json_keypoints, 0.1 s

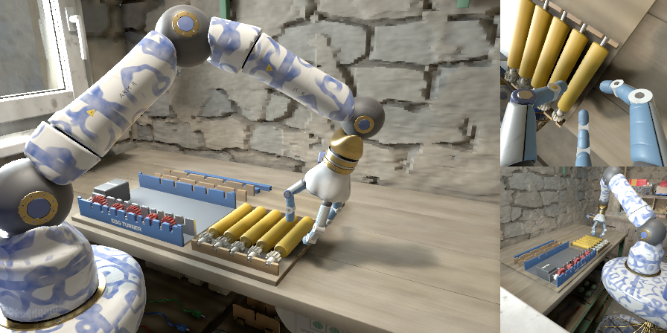R 441 -272 62, 0 39 -92, 1 -92 -39, 57, tips 0 -36 146, 32 19 146, -31 18 146. Base. Camera -223 -541 433, 81 49 -32, 51 -86 -3
{"arm": {"points": [441.5, -318.6, 172.2, 441.0, -236.7, 76.5, 441.7, -307.5, 46.7], "thumb": [0.0, -36.3, 146.4], "index": [31.7, 18.5, 146.4], "middle": [-31.3, 18.0, 146.3]}, "base": [0.0, 0.0, 0.000]}

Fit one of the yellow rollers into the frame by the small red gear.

{"arm": {"points": [441.8, -317.0, 168.1, 441.2, -235.2, 72.3, 442.0, -306.0, 42.6], "thumb": [0.0, -36.4, 146.3], "index": [31.8, 18.5, 146.4], "middle": [-31.4, 18.0, 146.2]}, "base": [-0.1, -0.1, 0.000]}
